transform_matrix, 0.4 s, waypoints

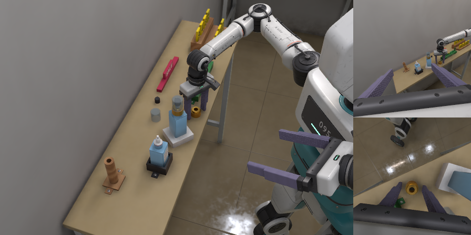R 345 -443 16, 0 1 -100, 94 35 1, 67. L 356 64 411, 52 -76 -39, -85 -52 -11, 128. Camera 701 483 1088, -19 -64 -75, -95 30 -1
right matrix: -0.347 0.938 0.004 0.345 0.938 0.347 0.005 -0.443 0.003 0.006 -1.000 0.016; gripper: 0.067
left matrix: 0.115 -0.848 0.517 0.356 -0.388 -0.518 -0.763 0.064 0.915 -0.113 -0.388 0.411; gripper: 0.128

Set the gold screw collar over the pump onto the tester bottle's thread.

right matrix: -0.347 0.938 0.004 0.345 0.938 0.347 0.006 -0.443 0.004 0.006 -1.000 0.016; gripper: 0.036
left matrix: 0.116 -0.847 0.519 0.356 -0.388 -0.519 -0.762 0.064 0.915 -0.113 -0.388 0.411
